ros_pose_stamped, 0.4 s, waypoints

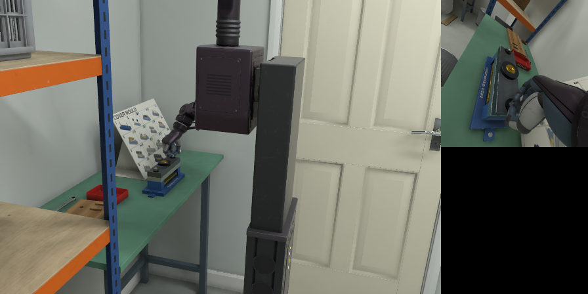R 396 -457 93, -1 0 -100, 50 87 0, 5, tips 14 27 90, 15 52 92, 6 36 62, -8 34 55, -18 33 50. Base. Camera -247 1107 663, 25 -92 -30, -96 -28 4
pose: {position: {x: 0.3959, y: -0.4570, z: 0.0928}, orientation: {x: -0.257, y: -0.966, z: 0.001, w: 0.003}}
gripper: {position: 0.0051}
thumb: {thumb_x: 0.0144, thumb_y: 0.0267, thumb_z: 0.0903}
index: {index_x: 0.0148, index_y: 0.0524, index_z: 0.0916}
middle: {middle_x: 0.0057, middle_y: 0.0364, middle_z: 0.0619}
ring: {ring_x: -0.0081, ring_y: 0.0338, ring_z: 0.0551}
little: {little_x: -0.0179, little_y: 0.0328, little_z: 0.0500}
base: {forward: 0.0000, left: 0.0000, turn_left: 0.000}

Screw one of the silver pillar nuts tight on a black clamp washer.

pose: {position: {x: 0.3945, y: -0.4578, z: 0.0930}, orientation: {x: -0.287, y: -0.958, z: 0.005, w: 0.003}}
gripper: {position: 0.0000}
thumb: {thumb_x: 0.0145, thumb_y: 0.0293, thumb_z: 0.0886}
index: {index_x: 0.0159, index_y: 0.0475, index_z: 0.0904}
middle: {middle_x: 0.0057, middle_y: 0.0364, middle_z: 0.0575}
ring: {ring_x: -0.0081, ring_y: 0.0338, ring_z: 0.0521}
little: {little_x: -0.0168, little_y: 0.0328, little_z: 0.0470}
